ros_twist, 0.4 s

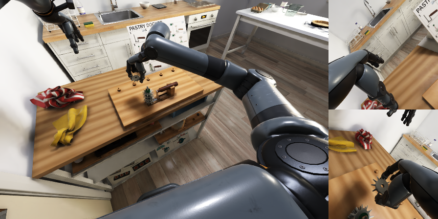R 612 -43 160, -9 11 -99, 77 63 0, 20, tips 17 21 123, 26 70 124, 6 45 64, -14 43 57. L 770 174 280, 0 0 -100, -100 0 0, 96, tips 17 13 122, 29 -106 123, 6 -107 125, -18 -107 121. Camera 122 -23 523, 58 -19 -79, -31 -95 0

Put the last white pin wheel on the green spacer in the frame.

right_twist: {linear: {x: -0.076, y: -0.083, z: 0.063}, angular: {x: -0.03, y: -0.04, z: 0.27}}
right_gripper: {position: 0.005}
right_thumb: {thumb_x: 0.000, thumb_y: 0.000, thumb_z: 0.000}
right_index: {index_x: 0.000, index_y: 0.000, index_z: 0.000}
right_middle: {middle_x: 0.000, middle_y: 0.000, middle_z: 0.000}
right_ring: {ring_x: 0.000, ring_y: 0.000, ring_z: 0.000}
left_twist: {linear: {x: 0.000, y: 0.000, z: 0.000}, angular: {x: 0.00, y: 0.00, z: 0.00}}
left_gripper: {position: 0.096}
left_thumb: {thumb_x: 0.000, thumb_y: 0.000, thumb_z: 0.000}
left_index: {index_x: 0.000, index_y: 0.000, index_z: 0.000}
left_middle: {middle_x: 0.000, middle_y: 0.000, middle_z: 0.000}
left_ring: {ring_x: 0.000, ring_y: 0.000, ring_z: 0.000}
